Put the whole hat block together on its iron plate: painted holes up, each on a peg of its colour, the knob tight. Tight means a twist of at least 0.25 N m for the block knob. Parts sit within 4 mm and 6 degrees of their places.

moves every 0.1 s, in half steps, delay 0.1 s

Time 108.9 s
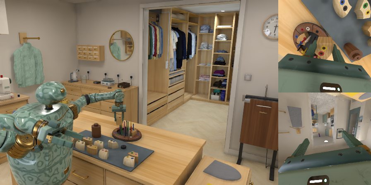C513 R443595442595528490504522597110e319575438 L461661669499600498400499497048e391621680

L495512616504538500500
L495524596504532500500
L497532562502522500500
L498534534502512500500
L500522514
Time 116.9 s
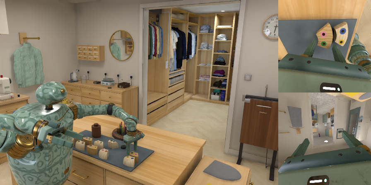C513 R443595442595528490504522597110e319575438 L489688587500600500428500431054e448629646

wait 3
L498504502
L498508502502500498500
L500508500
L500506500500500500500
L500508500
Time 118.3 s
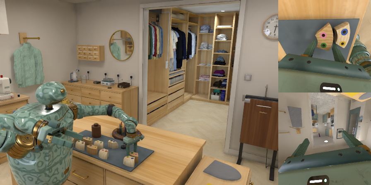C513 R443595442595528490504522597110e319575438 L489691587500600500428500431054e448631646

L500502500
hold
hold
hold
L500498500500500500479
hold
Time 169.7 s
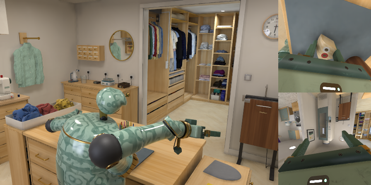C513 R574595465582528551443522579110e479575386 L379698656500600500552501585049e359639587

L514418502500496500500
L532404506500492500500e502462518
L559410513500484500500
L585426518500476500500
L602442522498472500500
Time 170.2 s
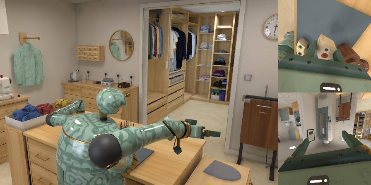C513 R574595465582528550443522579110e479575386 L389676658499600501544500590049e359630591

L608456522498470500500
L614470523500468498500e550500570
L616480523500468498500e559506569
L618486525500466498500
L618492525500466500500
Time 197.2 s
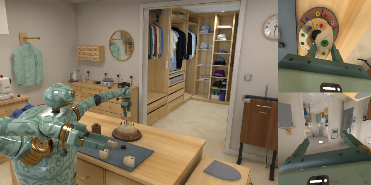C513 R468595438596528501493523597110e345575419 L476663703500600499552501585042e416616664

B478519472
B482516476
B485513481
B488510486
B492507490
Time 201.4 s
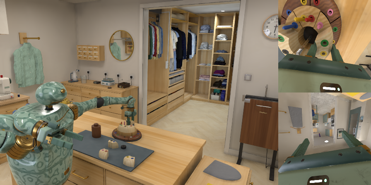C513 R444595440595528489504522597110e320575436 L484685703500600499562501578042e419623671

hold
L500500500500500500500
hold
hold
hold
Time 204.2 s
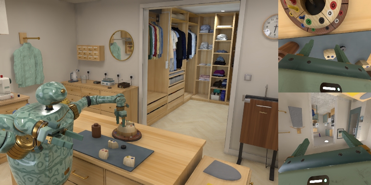C513 R444595439595528489505523597110e320575436 L464670660499600501557501418070e394623678

L473526439500574500500
L475526441498572502500
L473526441498572502500
L473526441498572500500
L476524445498566500500
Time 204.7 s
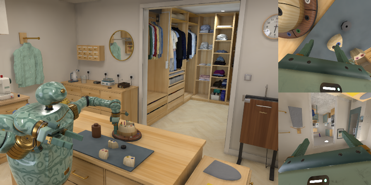C513 R444595439595528489504522597110e320575436 L456677644499600501490501400070e393622678

L481522454500556500500
L486516464500542500500
L489510477498528500500
L493506489498514500500
hold
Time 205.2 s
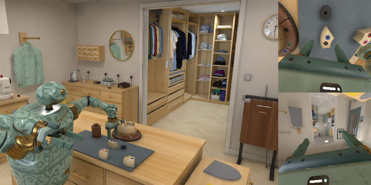C513 R444595439595528489504522597110e320575436 L451682632500600501446500416070e395622678

hold
L500498500
L500502500
L502522500
L506544501
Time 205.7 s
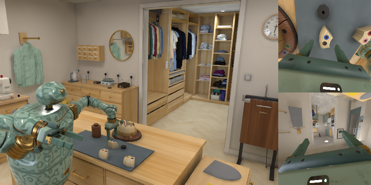C513 R444595439595528489504522597110e320575436 L451684632500600500444500417070e395622678

L504558500
L502560500
L500546500
L498530500
hold
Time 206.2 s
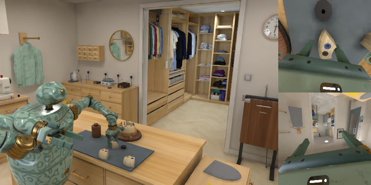C513 R444595439595528489504522597110e320575436 L452698632500600500445500417070e399623677

L498502500
hold
L500500500
L500500500500500500464
hold
hold
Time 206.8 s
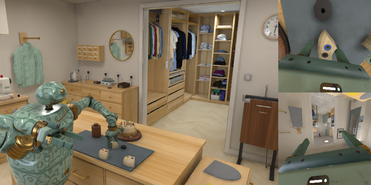C513 R444595439595528489504522597110e320575436 L452699632500600500445500417053e399623677

hold
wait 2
L502472502500502500500
L505444509500504500500
L517424528500512500500
L533414550500524500500
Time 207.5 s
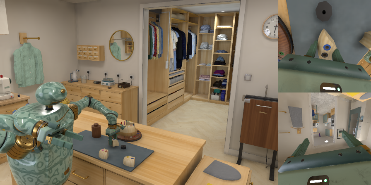C513 R444595439595528489504522597110e320575436 L452693633500600500443500418044e397622678

L546418570500532502500
L555426583502538500500
L560436589502542500500
L564444596502546500500
L565456600502546500500
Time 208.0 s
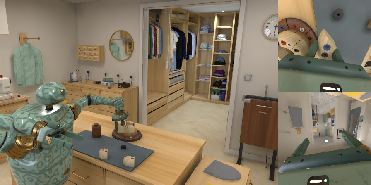C513 R444595439595528489504522597110e320575436 L465672652500600499421500439044e397620678

L567466602502548498500
L569476602502548498500
L569490602502548498500
L560512591502542498500e569496476
L548530574504534498500e559496477
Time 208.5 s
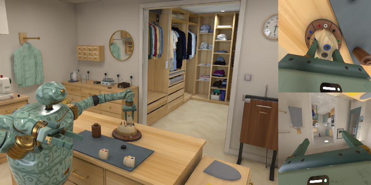C513 R444595439595528489504522597110e320575436 L484664679500600498402500479044e412620674

L531538546504522498500
L515538524504512498500
L505524509
hold
L498500500500500500500
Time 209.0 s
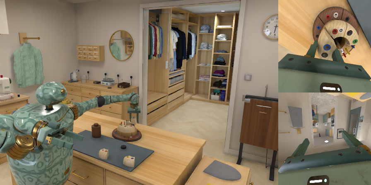C513 R444595440595528489504523597110e320575436 L491672690500600500400500498044e421620670

hold
hold
L500502502
L498506502500498502500
L498508502
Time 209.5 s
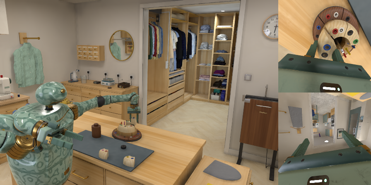C513 R444595439595528489504522597110e320575436 L491673690500600500400500497044e421621670

L498508502
L500506500
L500504500
L498504500
L496502500
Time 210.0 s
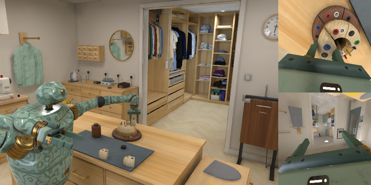C513 R444595439595528489504522597110e320575436 L491675690500600500400500497044e422621669

L494502499
L496502500
L498504500
L500506500
L500508500
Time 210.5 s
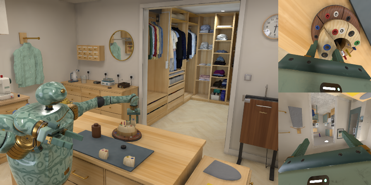C513 R444595439595528489504522597110e320575436 L490676690500600500400500497044e421621670

L500508500
hold
hold
hold
L500510500
L502524500
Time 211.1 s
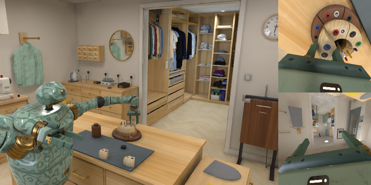C513 R444595439595528489504522597110e320575436 L490678690500600500400500497044e421622670

L502532500
L500534500
L500526500
L500516500500500500515
L502508502
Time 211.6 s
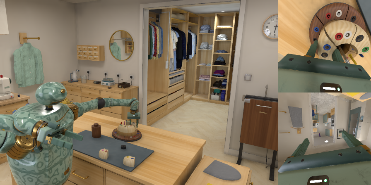C513 R444595440595528489504522597110e320575436 L491686690499600499400499497044e422624669

hold
hold
L498498498
hold
hold
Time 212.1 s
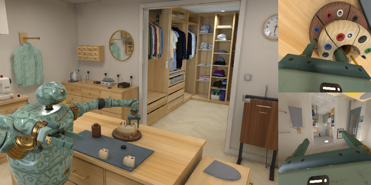C513 R444595439595528489504522597110e320575436 L491687690499600500400499497059e422625669

hold
L500494500
L500474500
L498450500
L498424500
L499408494
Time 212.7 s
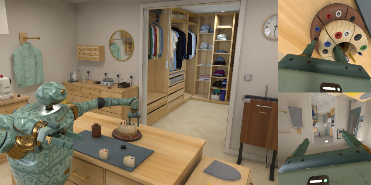C513 R444595440595528489504522597110e320575436 L491681690500600500400500497059e422623669

L502414462500492500500
L506430426500484500512
L510456396500478500500
L512480379500472500500
L512496373498470500500
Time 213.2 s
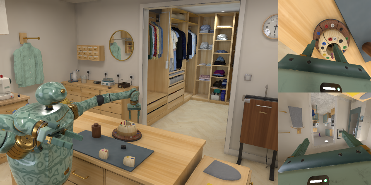C513 R444595439595528489505522597110e320575436 L492662676500600500401500486059e420618670

L513504371498472502500
L511510368498472502500
L511514368498472500500
L510516372498472500500
L510518372498472500500
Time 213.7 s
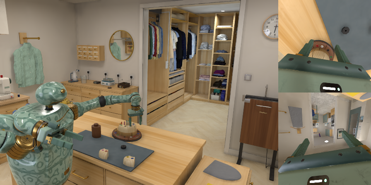C513 R444595439595528489505522597110e320575436 L495663642500600500408500460071e427620666

L513520371498472500500
L512522373498472500500
L510522372498474500500
L512522377500474500500
L512524377500472500500
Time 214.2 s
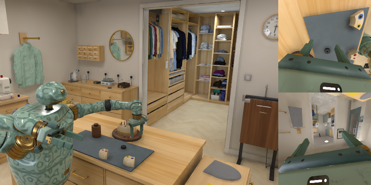C513 R444595439595528489505522597110e320575436 L498668607500600500422500437071e443624653

L510526378498472500500
L509524386498476498500
L509520404498480498500
L506516428498484500500
L504512450500490500500
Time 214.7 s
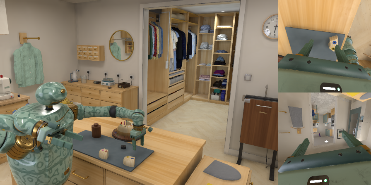C513 R444595439595528489505522597110e320575436 L501675575500600500440500420071e456630632

L503506476500496498500
L501500494
hold
hold
B499500500
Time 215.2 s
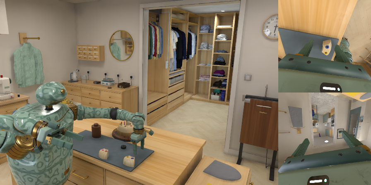C513 R444595439595528489504522597110e320575436 L501676569500600500443500418071e458631627

B490499500
B476499500
B466498501
B465497501
B474498500
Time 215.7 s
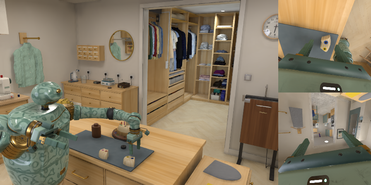C513 R435595441595528489504522597110e311575437 L492677570500600500443500418071e449631628

hold
hold
hold
hold
hold
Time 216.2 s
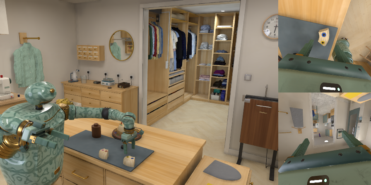C513 R429595441595529489504522597110e304575438 L486677571500600500443500418071e442631628

hold
hold
L504520500
L504542500500498500500
L504562500500498502500
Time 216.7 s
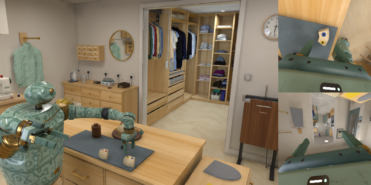C513 R428595441595528489504522597110e304575438 L486678571500600500443500418071e442632628

L504574500
L502570500
L500558502
L498542502
L498526500
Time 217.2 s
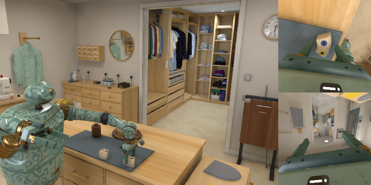C513 R428595441595528489504522597110e304575438 L487696571499600500444500417071e441641627

L500510500
L500502500
hold
hold
L500500500500498500463
hold
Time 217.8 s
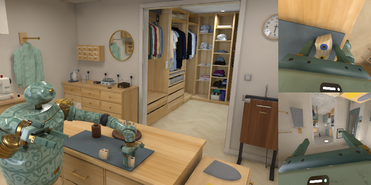C513 R428595441595528489504522597110e304575438 L487699571500600500444500417071e440643626

hold
hold
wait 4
L497474508500502500500
L494448521500506500500
L486440553500512500500
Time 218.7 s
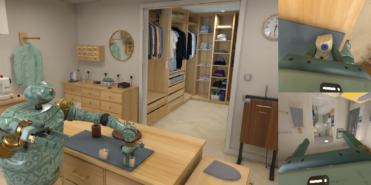C513 R428595441595528489504522597110e304575438 L487698571500600500444500417045e440642627

L478442588500520500500
L475450610500524500500e458470590
L473458618500526502500
L472464622502526502500
L472468624502526500500
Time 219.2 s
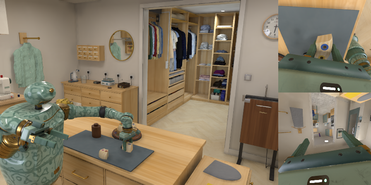C513 R428595441595528489504522597110e304575438 L482683594500600499430500428045e432633648

L470472623500528502500
L472474626500528502500
L472476626502528500500
L470478623502528500500
L472480624502528500500
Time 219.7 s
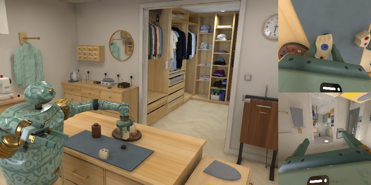C513 R428595441595528489504522597110e304575438 L474676628500600500414500449045e413625667

L472482626500526502500
L472484626500526502500
L470486625502528500500
L470488625502528500500
L472492622502526500500
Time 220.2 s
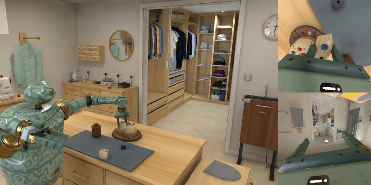C513 R428595441595528489504522597110e304575438 L467671662500600499404500473045e395621676

L475498610502524500500
L479502596502522500500
L484508573502516500500
L489512547502510500500
L496510522
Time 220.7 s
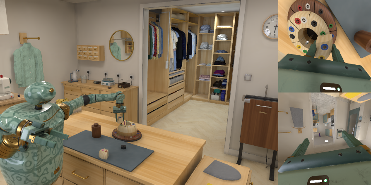C513 R428595441595528489504522597110e304575438 L461671690500600499400500494045e389620678

hold
hold
hold
hold
L498502500
L496506500
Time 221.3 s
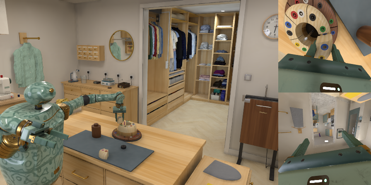C513 R428595441595528489504522597110e304575438 L460673693500600500400500496045e389620678

L496506500
L498506500498500500500
L500506500
L500506500
L498506498
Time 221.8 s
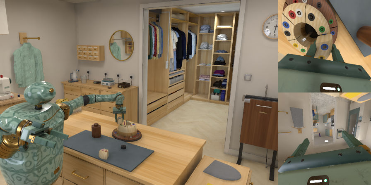C513 R428595441595528489504522597110e304575438 L460675693500600499400500496045e389620678

L498504498
L500502500
L502502500
L502502498
L502502498
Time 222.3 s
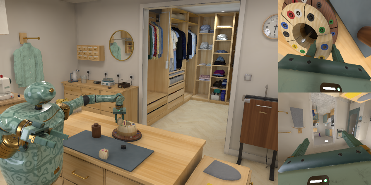C513 R428595441595528489504522597110e304575438 L460676693500600499400500496045e389621678

L500504500
L498506500
L498508500
L500508500
hold
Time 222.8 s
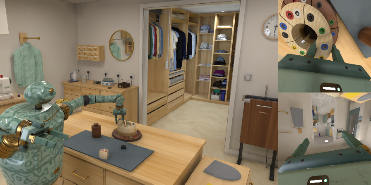C513 R428595441595528489504522597110e304575438 L460678693500600499400500496045e389621678

hold
hold
L498512500
L498524502
L498532500
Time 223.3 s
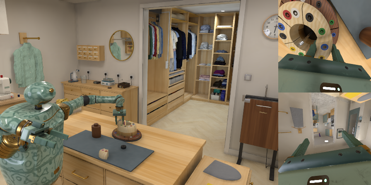C513 R428595441595528489504522597110e304575438 L460680693500600499400500496045e389621678

L500534498500500498500
L498526498
L498516498500500500515
L498508498
hold
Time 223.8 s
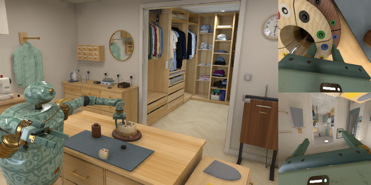C513 R428595441595528489504522597110e304575438 L460687693500600499400500496045e389622678

hold
hold
hold
hold
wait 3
L500492500
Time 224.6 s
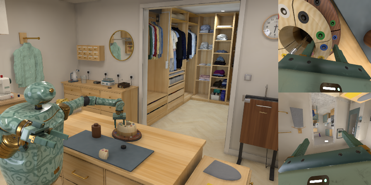C513 R428595441595528489504522597110e304575438 L460688692500600499400500496060e389622678

L500468500
L498438500
L498408498
L497396492500498500515
L491422457500490500500
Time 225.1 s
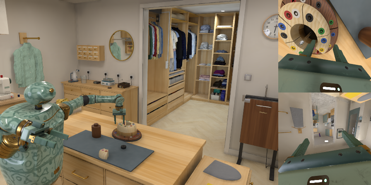C513 R428595441595528489504522597110e304575438 L460675692500600499400500496060e388620678

L483464418500480500500
L480494395500472502500
L477510387500470502500
L477520383498470500500
L477524383498470500500
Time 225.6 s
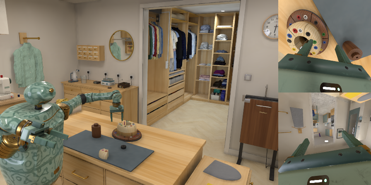C513 R428595441595528489504522597110e304575438 L455665671500600501403501477075e383618679

L475524382498470500500
L477524383498470500500
L477526383498470502500
L477528385498470502500
L477530385498470500500
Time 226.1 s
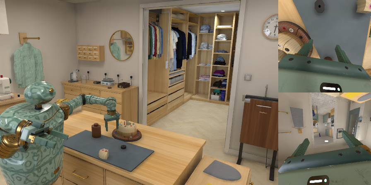C513 R428595441595528489504522597110e304575438 L449672640501600501413501451075e387620678

L477530383498470500500e565514481
L477528385498472500500e574510472
L478528389498472500500e576520466
L479528401498474500500e573526462
L481524415498478502500e565524461
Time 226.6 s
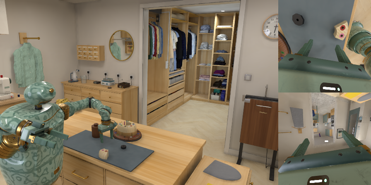C513 R428595441595528489504522597110e304575438 L443680609501600501430502429075e405624671

L485516436498484502500e550518465
L489510454498490500500
L495506477
L497502494498498500500
hold
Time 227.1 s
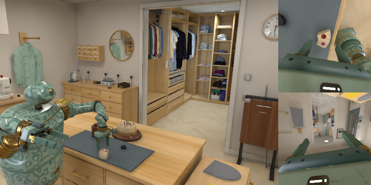C513 R428595441595528489504522597110e304574438 L440684594500600501440501420075e417629663

hold
L502520502500502500500
L504544504
L502556504
L500556502
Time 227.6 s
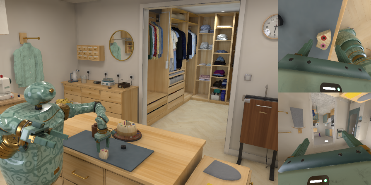C513 R428595441595528489504522597110e304575438 L440689594500600500440500420075e417631663

L498542500
L500526500
L500512500
hold
hold
